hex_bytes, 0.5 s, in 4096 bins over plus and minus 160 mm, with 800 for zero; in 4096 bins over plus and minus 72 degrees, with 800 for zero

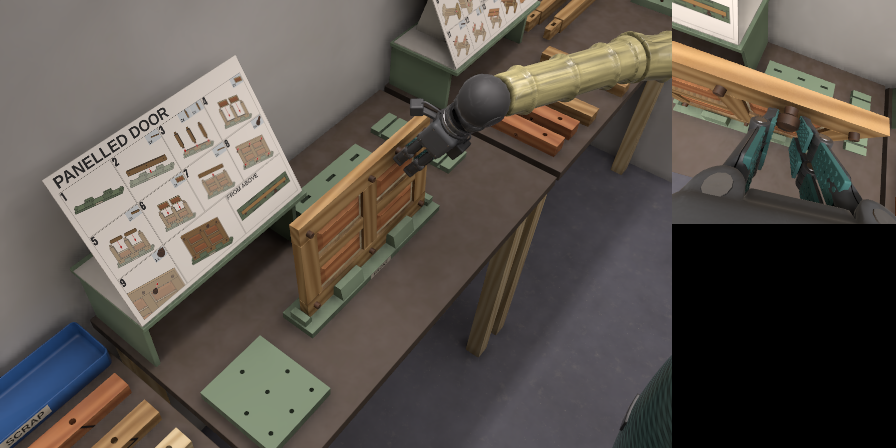R 150 927 988, -42 85 31, 60 0 80, 26. Camera 1187, 0 75 66, 100 0 0

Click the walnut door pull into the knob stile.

77D8017C580183C7FBFFF
